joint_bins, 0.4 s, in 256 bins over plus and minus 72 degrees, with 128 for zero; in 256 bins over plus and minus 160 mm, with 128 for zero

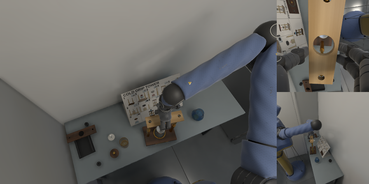R joints 121 44 -116 138 -72 12 24, 526 -201 356, -1 0 -100, -92 39 0, 58, tips 0 -40 176, 15 40 178, -15 40 178. Torso joints 877. Base. Camera 322 87 1342, 39 -25 -89, -56 -83 -1

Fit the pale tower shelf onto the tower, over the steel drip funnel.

126 128 128 128 128 126 128 72 128 128 128 128 128 128 128 128 128 128 128 128 128
